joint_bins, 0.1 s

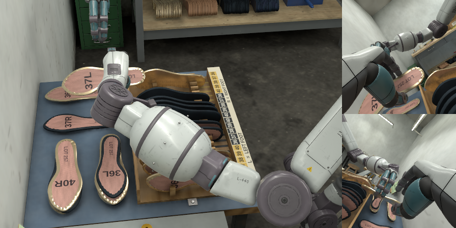R joints 72 42 -35 80 126 -76 -70, 757 -180 230, 2 62 -78, 0 78 62, 36, tips 21 30 154, 30 86 155, 6 86 155. L joints 66 27 -41 89 112 -59 -64, 715 -67 160, 1 -66 -75, 2 75 -66, 48, tips 22 -22 153, 29 -91 154, 6 -91 154. Torso joints 478. Base. Camera 712 1062 993, -10 -75 -66, -99 12 1

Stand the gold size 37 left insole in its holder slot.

128 120 129 125 127 132 127 79 128 128 128 128 128 128 128 128 128 126 129 130 130 130 129 128 72 128 128 128 128 128 128 128 128 128 128 128 128 128
